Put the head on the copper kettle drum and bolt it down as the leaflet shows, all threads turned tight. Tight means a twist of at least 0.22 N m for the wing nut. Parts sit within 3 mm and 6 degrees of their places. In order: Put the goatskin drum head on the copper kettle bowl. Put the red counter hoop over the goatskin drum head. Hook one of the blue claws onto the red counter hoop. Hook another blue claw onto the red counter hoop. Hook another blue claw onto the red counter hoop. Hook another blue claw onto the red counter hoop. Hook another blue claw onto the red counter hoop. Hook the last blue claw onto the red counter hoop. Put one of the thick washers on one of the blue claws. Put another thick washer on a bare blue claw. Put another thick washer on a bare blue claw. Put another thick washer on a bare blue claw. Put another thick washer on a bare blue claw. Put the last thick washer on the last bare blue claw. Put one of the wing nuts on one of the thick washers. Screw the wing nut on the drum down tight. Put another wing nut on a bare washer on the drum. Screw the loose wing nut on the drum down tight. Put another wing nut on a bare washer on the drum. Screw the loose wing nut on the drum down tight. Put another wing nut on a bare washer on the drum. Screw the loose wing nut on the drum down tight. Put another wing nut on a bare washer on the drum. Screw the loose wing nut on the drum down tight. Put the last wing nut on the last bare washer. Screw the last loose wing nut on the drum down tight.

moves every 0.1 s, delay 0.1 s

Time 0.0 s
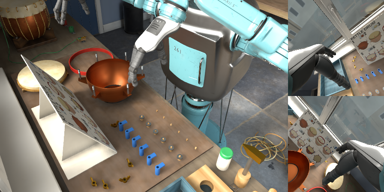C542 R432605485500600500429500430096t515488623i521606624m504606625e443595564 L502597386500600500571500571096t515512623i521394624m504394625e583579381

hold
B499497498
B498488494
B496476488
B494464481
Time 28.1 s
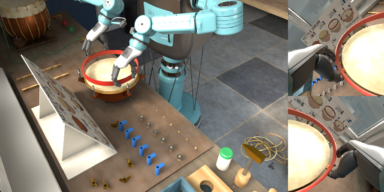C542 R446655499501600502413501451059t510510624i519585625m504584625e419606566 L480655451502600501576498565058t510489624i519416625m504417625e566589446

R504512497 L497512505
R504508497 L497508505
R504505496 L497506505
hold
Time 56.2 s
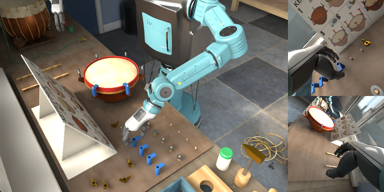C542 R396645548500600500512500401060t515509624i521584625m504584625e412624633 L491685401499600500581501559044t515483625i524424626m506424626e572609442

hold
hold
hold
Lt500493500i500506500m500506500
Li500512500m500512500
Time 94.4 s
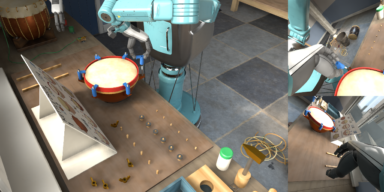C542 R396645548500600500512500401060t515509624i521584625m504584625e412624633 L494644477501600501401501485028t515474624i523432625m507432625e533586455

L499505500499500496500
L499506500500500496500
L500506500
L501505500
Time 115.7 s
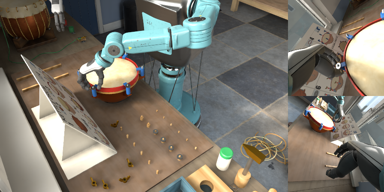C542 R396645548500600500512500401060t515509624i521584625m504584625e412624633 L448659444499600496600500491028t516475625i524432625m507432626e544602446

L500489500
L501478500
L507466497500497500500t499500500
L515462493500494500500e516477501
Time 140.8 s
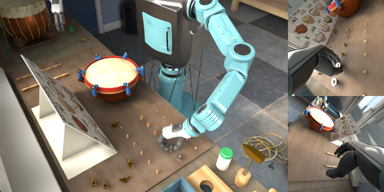C542 R396645548500600500512500401060t515509624i521584625m504584625e413624633 L524690395499600500599501483017t515469625i524437625m506438626e585627446

Lt500493498i499501499m500502499
hold
L500498500m500503499
L500489500500501500500
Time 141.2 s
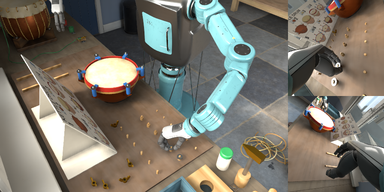C542 R396645548500600500512500401060t515509624i521584625m504584625e413624633 L524690395499600500599501483015t515468624i523438625m506438626e584627446

L499476501
L498463504500502500500
L496455508500504500500e509480500
L492450518500505500500
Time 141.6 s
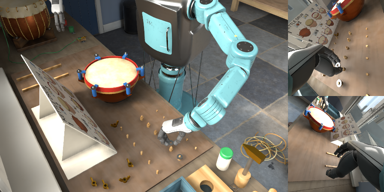C542 R396645548500600500512500401060t515509624i521584625m504584625e413624633 L523681396499600500598501481015t515467624i523438625m507438626e586624445

L487449529500506500500
L482454540500507500500
L479462547501508500500
L476471552501509500500
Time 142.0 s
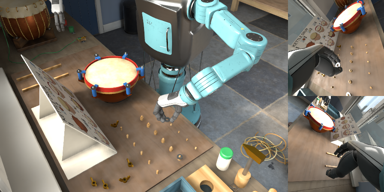C542 R396645548500600500512500401060t515509624i521584625m504584625e412624633 L518660407499600499596501473015t515467624i523438625m507438626e592617446

L474477555501509500500
L474483557501509500500e498494499
L473486558501510500500e495494498
L473489559501510500500e487496495
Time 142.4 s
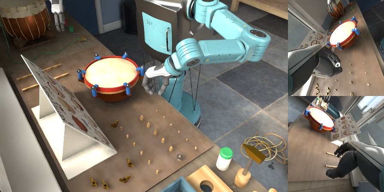C542 R396645548500600500512500401060t515509624i521584625m504584625e412624633 L509650430500600500592500461015t515467624i523438625m507438626e593614447

L473490559501510500500e484497494
L473491558501510501500
L473491558501510501500
L473491559500509500500
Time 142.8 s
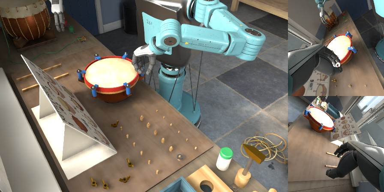C542 R396645548500600500512500401060t515509624i521584625m504584625e412624633 L498645455500600500585500448015t515467624i523438625m507438626e586612445

L473492559500509500500e462493493
L473495559501509500500e457491495
L474497558501508501500
L475503555501506501500
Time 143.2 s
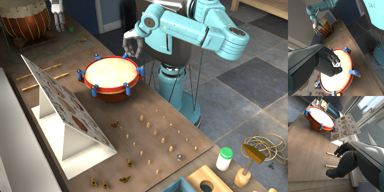C542 R396645548500600500512500401060t515509624i521584625m504584625e412624633 L487642481500600500578500437015t515467624i523438625m507438626e570609442

L478508550500505500500
L483517539500505500500
L488522527
L493523514501502501500
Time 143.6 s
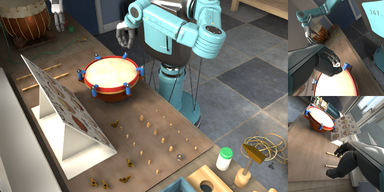C542 R396645548500600500512500401060t515509624i521584625m504584625e412624633 L478646502500600499572500431015t515467624i523438625m507438626e552609443

L497520506e497508500
L500512501
hold
L500500499t499495499i501502500m500504498
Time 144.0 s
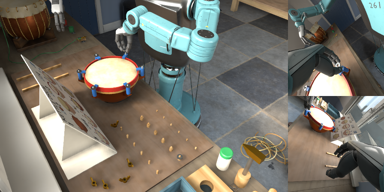C542 R396645548500600500512500401060t515509624i521584625m504584625e412624633 L477654506499600500571501429015t515467624i523438625m507438626e549613444

hold
hold
L502503500499500501500
L504505499497500503500
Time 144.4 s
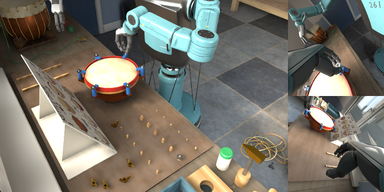C542 R396645548500600500512500401060t515509624i521584625m504584625e412624633 L477654506499600500571501430015t515468624i524439625m507438625e549613444

L503504499
L501503500
L500504501
L500505500
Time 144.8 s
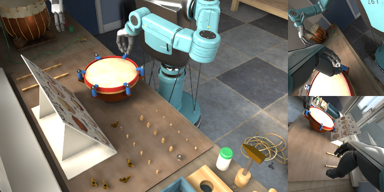C542 R396645548500600500512500401060t515509624i521584625m504584625e412624633 L478655505496600498571501430015t515468624i524439625m507438625e551613443

L500505500
L500506500t501495499i499501500
L500505500
L500504500
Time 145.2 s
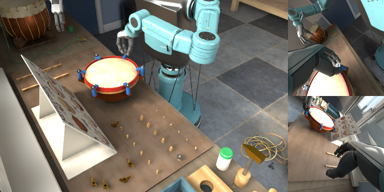C542 R396645548500600500512500401060t515509624i521584625m504584625e412624633 L477658505496600498571501430015t515468624i524439625m507438625e551615443

hold
hold
hold
Lt500497499i500501499m500502499
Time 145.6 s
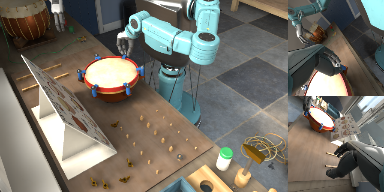C542 R396645548500600500512500401060t515509624i521584625m504584625e412624633 L477659505497600498571501429015t516468625i524438626m507438625e551615443

Lt500499500i501500500m500501500
Lt500501500i500499500m500499500
Lt500502500i500498500m500498500
Lt500502500i499497500m500497500
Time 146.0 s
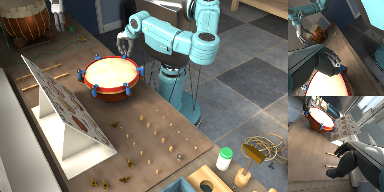C542 R396645548500600500512500401060t515509624i521584625m504584625e412624633 L477659505497600498571501429017t516469625i524438626m507437626e551615443

Lt500503500i500496500m500497500
Lt500505500i500495500m500496500
hold
hold
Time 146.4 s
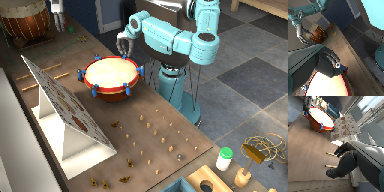C542 R396645548500600500512500401060t515509624i521584625m504584625e412624633 L477659505497600498571501429025t515473625i524433625m507433625e551615443

hold
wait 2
L500495500
L500485500
L500473499
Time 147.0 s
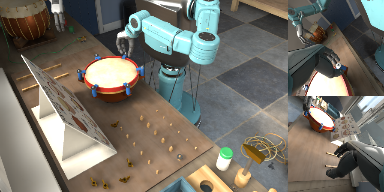C542 R396645548500600500512500401060t515509624i521584625m504584625e412624633 L478657505497600498571501429028t515475625i524432625m507432625e551615443

L501461497500498500500
L505455490500496500500
L510452479501494500500e520477499
L515460466501492500500e532483498
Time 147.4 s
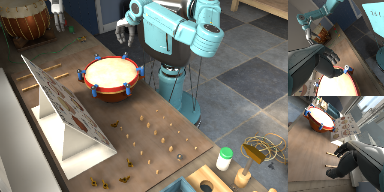C542 R396645548500600500512500401060t515509624i521584625m504584625e412624633 L479641502496600498574501432028t515475625i524431625m507432625e552608443

L521473455500491500500e541493498
L524489447500491500500e547504499
L525500444500491500500e546508502
L526509445500490499500e545512504
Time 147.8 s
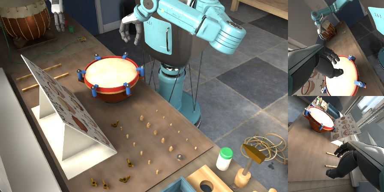C542 R396645548500600500512500401060t515509624i521584625m504584625e412624633 L487631483496600498582502442028t515475625i524431625m507432625e568604442

L525514446500489499500e541512506
L525517446500488499500e536511508
L525518446500488499500e534508510
L525519447500488500500
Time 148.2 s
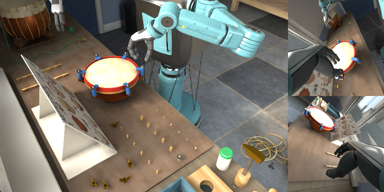C542 R396645548500600500512500401060t515509624i521584625m504584625e412624633 L497637459497600499590502456028t515475625i524431625m507432625e586609444

L524520447500488500500
L524521447500488499500
L524521447500488499500
L524521448500488499500
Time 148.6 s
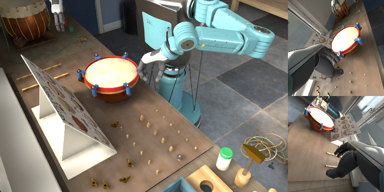C542 R396645548500600500512500401060t515509624i521584625m504584625e413624633 L507645437498600499596502473028t515475625i524431625m507432625e596612448

L524521448500489500500
L524522448500489500500
L524524448500489499500
L523526449500490499500
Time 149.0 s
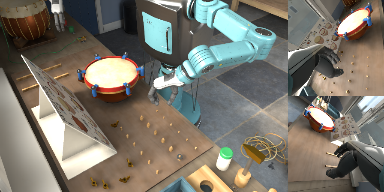C542 R396645548500600500512500401060t515509624i521584625m504584625e413624633 L517655414498600500599502489028t515475625i524431625m507432625e599614449

L522528450500490499500e489504495
L521530454499491500500
L518531460499493500500
L514532469500495499500
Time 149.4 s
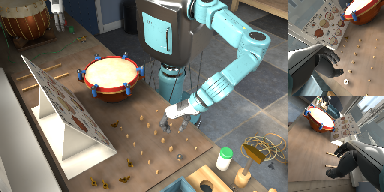C542 R396645548500600500512500401060t515509624i521584625m504584625e412624633 L526667394499600500600501502028t515475625i524431625m507432625e595617447

L509531478500496499500
L505527487499497500500
L503522493499498500500
L502515497
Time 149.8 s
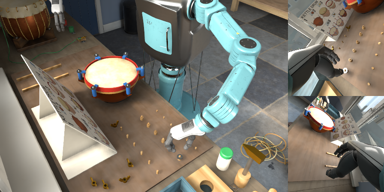C542 R396645548500600500512500401060t515509624i521584625m504584625e412624633 L530679385499600500600501508028t515475625i524431625m507432625e588622446

L500507499500499500500
hold
hold
hold
L501507501
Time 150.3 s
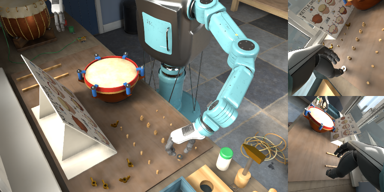C542 R396645548500600500512500401060t515509624i521584625m504584625e412624633 L530682385499600500600501509028t515475625i524431625m507432625e587624445

L502515501
L502517500
L501515500
L501511500
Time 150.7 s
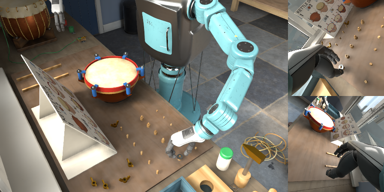C542 R396645548500600500512500401060t515509624i521584625m504584625e412624633 L530687385499600500600501509028t515475625i524431625m507432625e586626446

L501507500
L500503500
hold
hold
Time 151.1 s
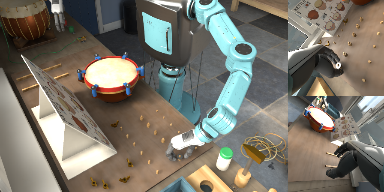C542 R396645548500600500512500401060t515509624i521584625m504584625e412624633 L531690385499600500600501509028t515475625i524431625m507432625e586627446

hold
Lt500493500i500506500m500505500
Li500510500
Lt500493500i500505500m500505500
Lt500494500i500505500m500506500
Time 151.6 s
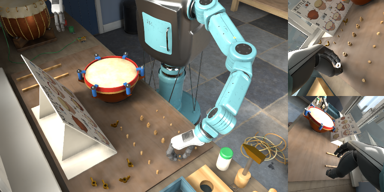C542 R396645548500600500512500401060t515509624i521584625m504584625e412624633 L531690385499600500600501509017t515469625i524438626m507436625e586627446

Lt500498499i500501499m500501499
Lt500497498i499503499m499501499
L500494500t500496498
L500484500500501500500t500494499i499504500m500504500
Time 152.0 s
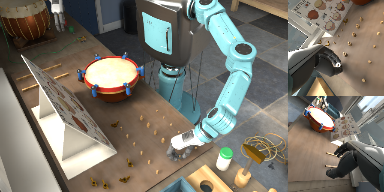C542 R396645548500600500512500401060t515509624i521584625m504584625e412624633 L531690385499600500600501509015t515468624i524439625m506437625e586627446

L499471502500504500500
L498461506500509500500e504482499
L494454514500514500500
L490452524500518500500
